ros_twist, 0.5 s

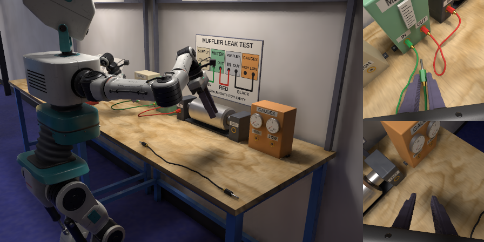R 451 -464 168, 30 -32 -90, -86 -50 -11, 36. L 502 150 94, 43 -28 -86, -62 -78 -6, 16. Base. Camera -543 -1283 585, 66 67 -33, 71 -70 0

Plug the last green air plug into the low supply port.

right_twist: {linear: {x: 0.000, y: 0.000, z: 0.000}, angular: {x: 0.00, y: 0.00, z: 0.00}}
right_gripper: {position: 0.036}
left_twist: {linear: {x: 0.070, y: 0.230, z: 0.000}, angular: {x: 0.03, y: -0.03, z: 0.60}}
left_gripper: {position: 0.000}
cmd_vel: {linear: {x: 0.000, y: 0.000}, angular: {z: 0.000}}
